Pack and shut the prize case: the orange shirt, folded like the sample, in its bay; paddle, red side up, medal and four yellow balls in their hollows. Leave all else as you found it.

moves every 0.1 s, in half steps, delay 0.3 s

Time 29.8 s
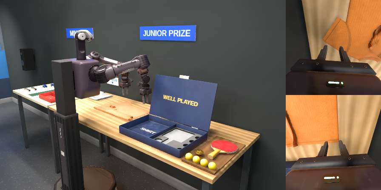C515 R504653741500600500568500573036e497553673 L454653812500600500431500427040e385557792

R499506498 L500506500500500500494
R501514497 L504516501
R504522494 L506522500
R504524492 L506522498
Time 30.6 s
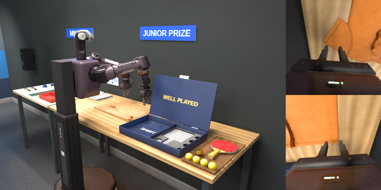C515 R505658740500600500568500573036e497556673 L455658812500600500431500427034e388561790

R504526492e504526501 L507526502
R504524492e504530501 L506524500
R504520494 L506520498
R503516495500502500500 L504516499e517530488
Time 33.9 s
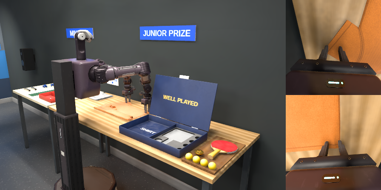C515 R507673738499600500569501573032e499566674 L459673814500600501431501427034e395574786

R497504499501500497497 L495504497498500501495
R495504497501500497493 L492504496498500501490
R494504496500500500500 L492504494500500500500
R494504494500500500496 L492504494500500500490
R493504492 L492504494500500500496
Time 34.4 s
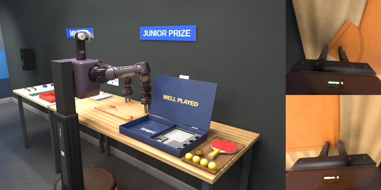C515 R507673738500600500569500573025e499566674 L459673814500600500431500427034e395574786

R494504494500500500495 L491504492500500500490
R494504494 L489504493500500500490
R494504494500500500496 L492504494498500501490
R493504492 L492504494498500501497
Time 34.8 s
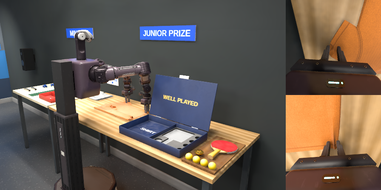C515 R506673737500600500569500573016e499566673 L458673813501600500431501427023e393573787

R494504494500500500494 L491504492501500502493
R491504492500500500494 L491504492501500502494
R491504492 L491504492
hold
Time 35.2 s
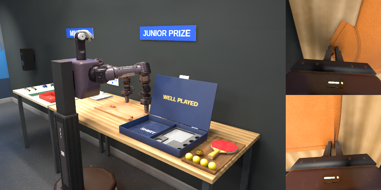C515 R505673736500600500569500573005e499566672 L458673812500600500431500427005e392573788

hold
R496504495
hold
hold
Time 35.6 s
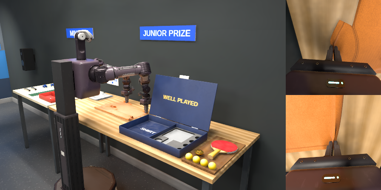C515 R505673736500600501569499573005e499566671 L457673811500600500431500427004e392572789

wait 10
R496496495 L492490494
R494488494 L486476490
R494484496 L486466488
R494484496 L485462486
R492486494 L482462483
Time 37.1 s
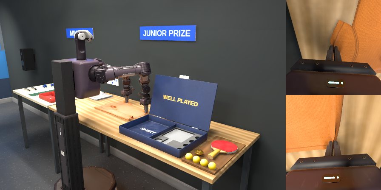C515 R504673735500600500569500573005e500565670 L456672811500600500431500427004e390571790

R491486492 L479462481
R493484492503500497500 L478460478503500497500
R491484492506500494500 L475458474504500494500
R489484491508500491500 L470456472506500494500
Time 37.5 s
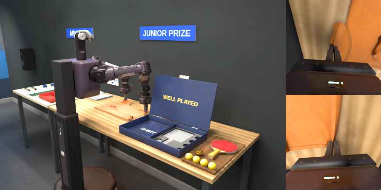C515 R503670734500600500569500573005e500564668 L453664807500600500431500427004e384565793

R490484489510500491500 L469458468508500493500
R490484489511500490500 L468460466508500491500e458470512
R487486487511500490500 L466460465508500491500
R487486487511500490500 L462462462510500491500
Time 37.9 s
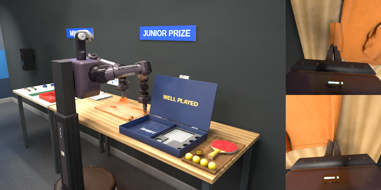C515 R502667733505600505569493572005e501562662 L448655802504600505431506427004e374559798

R487486485511500490500 L461466458510500491500
R487488485511500488500 L459470459508500493500
R485490486511500488500 L459474457508500493500
R486496488511500490500 L459490457510500491500
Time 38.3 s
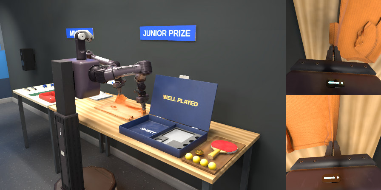C515 R500664730513598514568481571005e501562654 L440647794512599512432517428004e363553800

R485500486511500490500 L459508457510500491500
R485504486511500490500 L459518459510500491500e488502502
R487504487511500488500e500522475 L462520460510500493500
R487506487511498488500 L464524461508500493500
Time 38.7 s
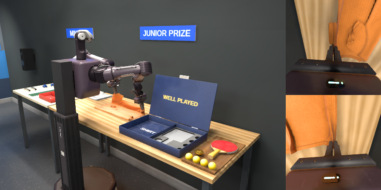C515 R497662727521595522566470569004e501563647 L432643785518596519434526430004e356552801

R487508487511500490500 L465528463508500491500
R488508489511500490500 L466530465508500491500
R490508489511500490500e498522473 L469532468508500493500
R490510489510500491500e496526474 L472536471508500493500
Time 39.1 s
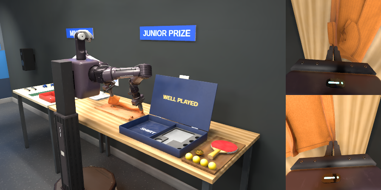C515 R494664724529591530562459566004e501567641 L424648776524594526436535432004e356554802

R491510490510500491500e498526475 L475538474508500493500
R492512494510500493500e497520478 L478536478508500493500
R492512494508500493500e496520480 L481536479508500493500
R494510494508500493500e493520477 L484532482506500494500
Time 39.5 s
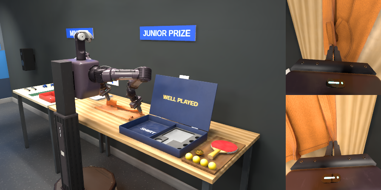C515 R492666722535586537559449563004e500571635 L417656770530590531438543434004e362558802

R494508494508500493500e493518477 L484532484506500494500
R494508496506500494500e496516482 L486528488504500494500
R495506497504500494500e498514488 L491522490505500496500
R497504499503500497500 L494514494
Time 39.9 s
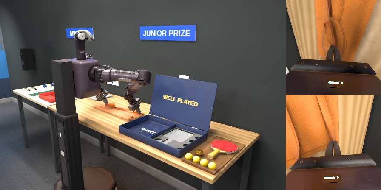C515 R491669721540582542556442559004e498576630 L414664766534587536441550437004e370565800

R497500499
hold
hold
hold
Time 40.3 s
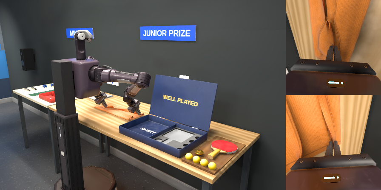C515 R491670720542579545554439557004e498577628 L412668764536585539442553438004e374569799

hold
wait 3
R497498499499500498512 L496498499499500498512
R495498497500500500516 L495498497500500500517
R493498498497500503500 L495498497495500504500
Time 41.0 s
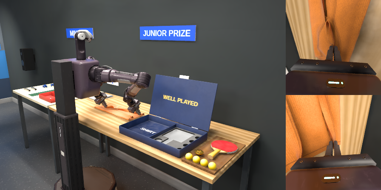C515 R490670720542579545554439557004e498577628 L412668764536585539442553438004e374569799

R495496497492500507522 L494498496492500507523
R495496497485500513500 L494498496487500513500
R494500494479500519506 L494500496484500516512
R494500494476500523500 L497500497482500516500
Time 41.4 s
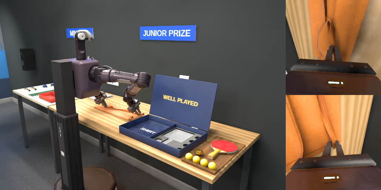C515 R490670720540581543556442559026e498577629 L412668764534587536441550437021e371568800

R494500494476500523504 L494502496480500517504
R494502494475500521500 L494504496480500517500
R494502494475500521500 L497504497480500517500
R497502497476500523500 L497502499479500519500e484490503
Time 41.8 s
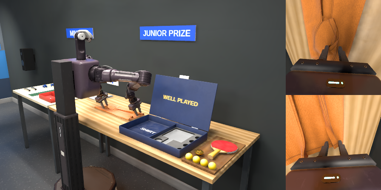C515 R489670719526592528563462567036e500575636 L411668763522594524435533431037e364565802

R497502499476500523500 L497502499479500519500
R497504497475500521500 L497504497480500517500
R494502496477500520500 L494504496480500517500
R489500491484500516500 L489502491484500516500
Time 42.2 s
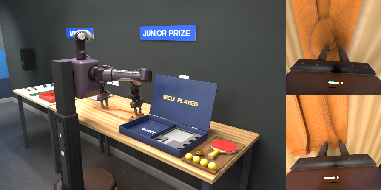C515 R488671718510599511568486572036e502574646 L411669762508599509432512428037e360564803

R485500486489500512500e500494521 L484502484489500512500e504504501
R483500480490500507500 L480502477492500507500e504504499
R482498483493500504500 L478500478494500506500
R481498481497500503500 L479500480
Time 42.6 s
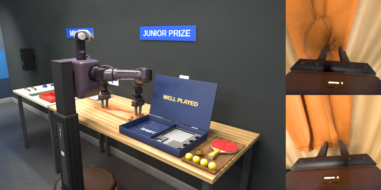C515 R486671716497600497568504573036e502573652 L409670761497600497431496427037e360565803

R481498481 L478500478
R481498481 L478500478
R484496482 L481496481
R487486487 L485486486
